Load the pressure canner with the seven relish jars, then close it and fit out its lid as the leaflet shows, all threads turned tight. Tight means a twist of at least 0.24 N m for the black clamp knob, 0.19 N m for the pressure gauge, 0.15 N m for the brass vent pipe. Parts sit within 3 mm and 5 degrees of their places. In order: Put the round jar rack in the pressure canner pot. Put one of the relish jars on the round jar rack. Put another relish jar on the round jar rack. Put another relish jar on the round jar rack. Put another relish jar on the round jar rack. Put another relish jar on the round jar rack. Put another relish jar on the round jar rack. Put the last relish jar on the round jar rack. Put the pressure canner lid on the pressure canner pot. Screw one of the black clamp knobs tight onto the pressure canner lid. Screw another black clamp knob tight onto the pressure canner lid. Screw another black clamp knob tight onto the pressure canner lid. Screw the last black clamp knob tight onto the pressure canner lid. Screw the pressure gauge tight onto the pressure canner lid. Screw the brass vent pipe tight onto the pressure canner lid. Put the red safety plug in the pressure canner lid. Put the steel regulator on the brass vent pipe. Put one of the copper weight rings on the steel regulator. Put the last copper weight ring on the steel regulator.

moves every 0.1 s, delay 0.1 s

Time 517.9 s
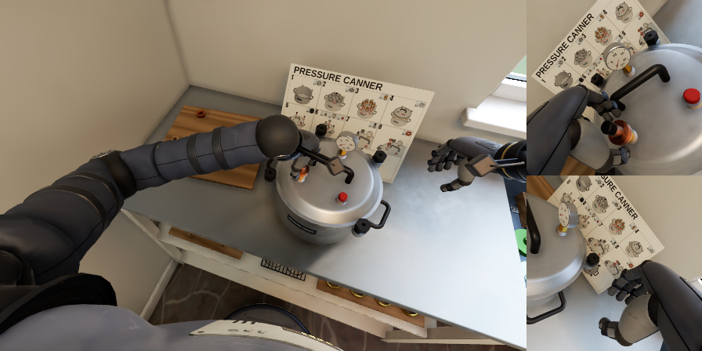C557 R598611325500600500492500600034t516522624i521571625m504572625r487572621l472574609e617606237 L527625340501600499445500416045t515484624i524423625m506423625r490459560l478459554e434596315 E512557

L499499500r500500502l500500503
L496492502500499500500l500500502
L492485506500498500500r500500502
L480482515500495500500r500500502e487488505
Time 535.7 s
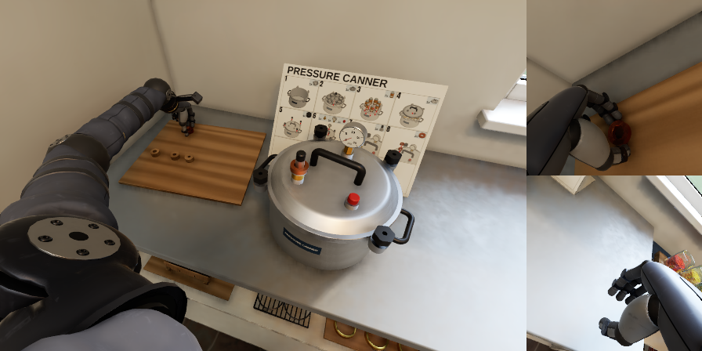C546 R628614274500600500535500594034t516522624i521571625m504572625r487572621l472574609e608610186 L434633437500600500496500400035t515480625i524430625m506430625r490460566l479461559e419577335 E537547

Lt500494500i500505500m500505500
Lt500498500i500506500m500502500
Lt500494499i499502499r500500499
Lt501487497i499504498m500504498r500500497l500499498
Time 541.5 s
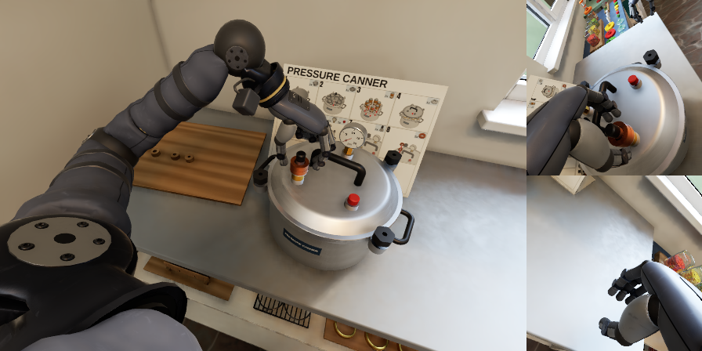C547 R628615274500600500535500594034t516522624i521571625m504572625r487572621l472574609e608610185 L521581339501600498400502506046t515485625i524424625m506423626r490460559l478459553e431577341 E537547

L500496501500499500500r500501505l500500503
L501490503500498500500l500500502
L503487510500494500500r500500502
L507487520500489500500r500500501
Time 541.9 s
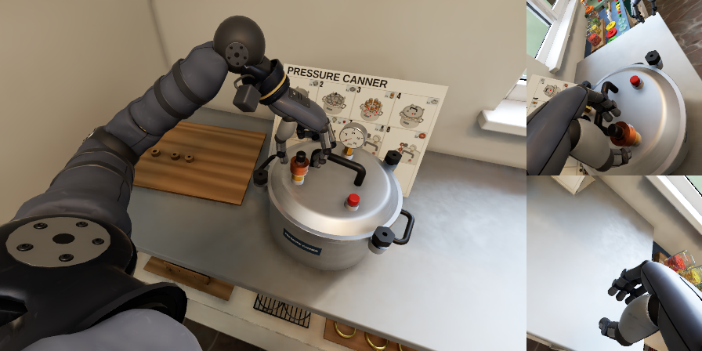C547 R628615274501600500535500594034t516522624i521571625m504572625r487572621l472574609e608610185 L521579340501600498400501504046t515484625i524423625m506423626r490460565l478460558e432576341 E537547

L505489529500482500500
L498489533501477500500
L487490532501474501500
L475493526501473501500
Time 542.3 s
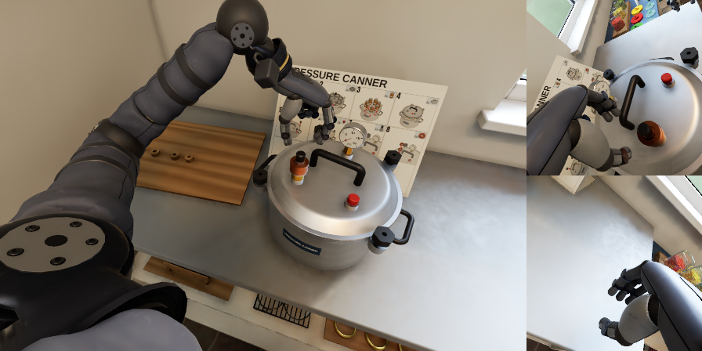C547 R628615274500600500535500594034t516522624i521571625m504572625r487572621l472574609e607610185 L522574351502600499402501480046t515484625i524423625m506423626r490460566l478460559e434573343 E537547

L470495520501475501500
L473497515501479501500
L481497511500484500500
L488498508500490500500
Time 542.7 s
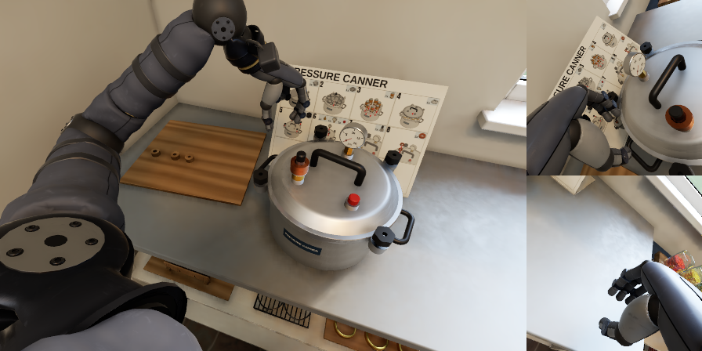C547 R628615274501600500535500594034t516522624i521571625m504572625r487572621l472574609e608610186 L510571361501600500417501444046t515484625i524423625m506423626r490460566l478460559e424568340 E537547

L493499504500494501500
hold
L499500500
hold
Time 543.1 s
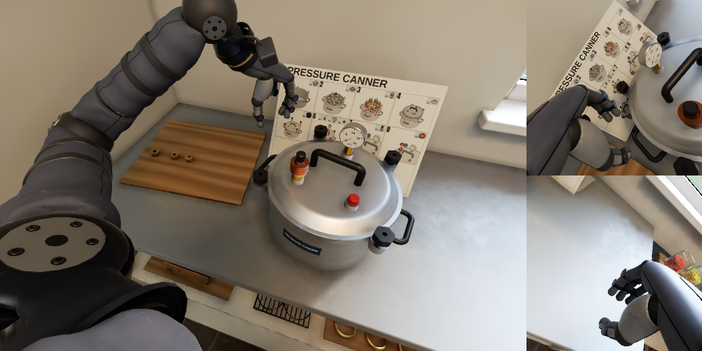C547 R628615274500600500535500594034t516522624i521571625m504572625r487572621l472574609e608610185 L507571362500600500422500438046t515484625i524423625m506423626r490460566l478460559e422568340 E537547

hold
hold
hold
hold
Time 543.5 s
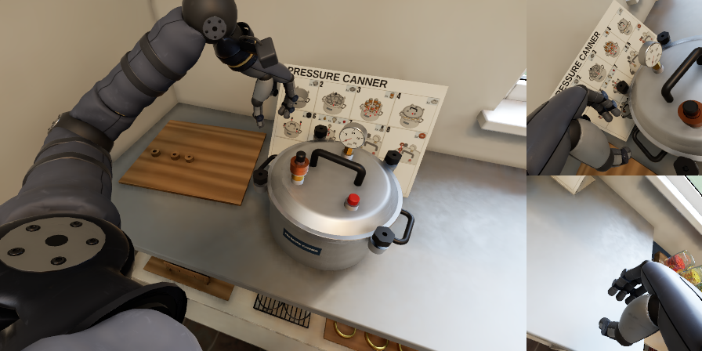C547 R628615274500600500535500594034t516522624i521571625m504572625r487572621l472574609e608610185 L507571362500600500421500438046t515484625i524423625m506423626r490460566l478460559e422568340 E537547

hold
hold
hold
hold
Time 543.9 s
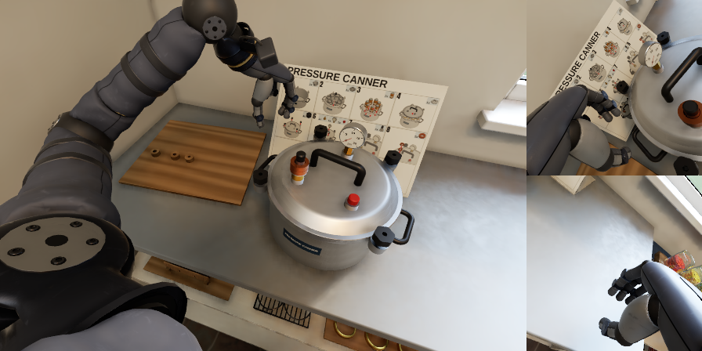C547 R628615274500600500535500594034t516522624i521571625m504572625r487572621l472574609e608610185 L507571362500600500421500438046t515484625i524423625m506423626r490460566l478460559e422568340 E537547

done
